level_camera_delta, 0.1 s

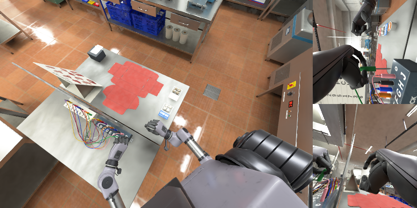R -70 686 107, -93 28 25, -16 -89 42, 8, tips 15 30 108, 22 63 109, 5 43 74, -11 40 66, -27 38 60. L -228 702 40, -33 54 77, -76 33 -56, 0, tips 13 -35 107, 22 -56 109, 5 -45 63, -12 -43 56, -28 -40 51. Base. Head -34 69. Camera 861, 0 93 36, 100 0 0

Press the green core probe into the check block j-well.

R500500500500500500501t500500500i500500500m500500500r500501500l500501499 L502504515511506512500t507478487i498520486m500500500r500500499l500500500 B500500500
